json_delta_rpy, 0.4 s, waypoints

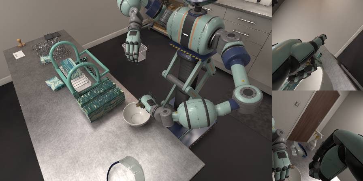R 504 19 306, 30 30 -91, 67 61 42, 16, tips 16 27 125, 20 60 126, 4 56 125, -12 52 122. L 546 106 64, 13 -56 -82, 21 82 -53, 0, tips 68 -94 80, 21 -34 69, 5 -32 68, -12 -31 63. Camera 868 562 775, -37 -58 -73, -79 60 -7

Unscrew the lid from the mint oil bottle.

{"right": {"position": {"x": 0.0, "y": -0.2, "z": 0.0}, "grip": 0.01, "thumb": {"thumb_x": 1.6, "thumb_y": 15.3, "thumb_z": -4.1}, "index": {"index_x": -0.3, "index_y": -10.9, "index_z": -4.0}, "middle": {"middle_x": 0.0, "middle_y": -4.5, "middle_z": -1.8}, "ring": {"ring_x": 0.0, "ring_y": -0.1, "ring_z": 0.0}}, "left": {"position": {"x": -11.2, "y": 1.9, "z": 1.6}, "rotation": {"roll": 3.5, "pitch": 10.6, "yaw": 0.4}, "thumb": {"thumb_x": -4.4, "thumb_y": -2.4, "thumb_z": -0.7}, "index": {"index_x": 1.2, "index_y": -2.7, "index_z": -8.6}, "middle": {"middle_x": 0.8, "middle_y": -3.7, "middle_z": -8.8}, "ring": {"ring_x": 0.0, "ring_y": -1.7, "ring_z": -6.9}}}
